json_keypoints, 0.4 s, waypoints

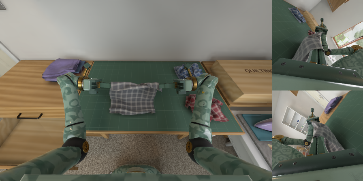R 479 -117 954, 0 99 -11, 74 -8 -67, 2. L 478 106 957, -1 -99 -11, -73 -7 68, 2. Base. Head 0 52. Camera 159 0 1323, 62 0 -78, 0 -100 0
{"right": {"points": [479.0, -236.4, 967.6, 470.8, -116.4, 961.3, 486.9, -118.0, 946.6]}, "left": {"points": [478.6, 224.8, 970.5, 469.9, 104.7, 964.6, 486.0, 106.3, 949.7]}, "base": [0.0, 0.0, 0.000], "head": [0.002, 0.901]}

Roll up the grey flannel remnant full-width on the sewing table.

{"right": {"points": [491.7, -236.3, 952.9, 484.1, -116.4, 943.4, 500.5, -118.4, 929.8]}, "left": {"points": [490.9, 225.6, 956.3, 481.3, 105.7, 947.8, 500.0, 107.7, 932.4]}, "base": [-0.1, 0.0, 0.000], "head": [0.002, 0.902]}
